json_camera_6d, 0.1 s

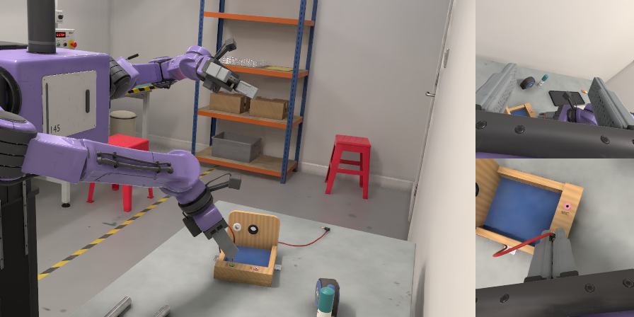R -18 191 1050, 48 78 41, 32 28 -90, 5. L 5 -180 1202, 57 39 -73, -67 -30 -68, 94. Camera 540, 8 -96 -27
{"right": {"position": [-0.018, 0.191, 1.050], "rotation": [0.819, -0.562, 0.118, 0.322, 0.279, -0.905], "gripper": 0.005}, "left": {"position": [0.005, -0.180, 1.202], "rotation": [0.485, -0.871, -0.084, -0.666, -0.305, -0.681], "gripper": 0.094}}

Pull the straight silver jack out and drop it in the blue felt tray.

{"right": {"position": [-0.018, 0.183, 1.047], "rotation": [0.820, -0.560, 0.117, 0.321, 0.281, -0.904], "gripper": 0.000}, "left": {"position": [0.004, -0.180, 1.202], "rotation": [0.485, -0.871, -0.084, -0.666, -0.305, -0.681], "gripper": 0.094}}
